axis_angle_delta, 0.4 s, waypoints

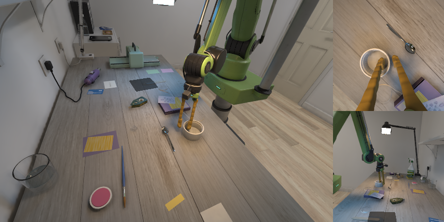R 485 289 44, 12 18 -98, 84 -54 0, 23. Camera 750 698 490, -31 -72 -62, -94 33 8

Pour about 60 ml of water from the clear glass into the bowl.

position: 3.2 0.4 6.0; rotation: 0.58 -0.46 -0.67 5.0; gripper: 7.6
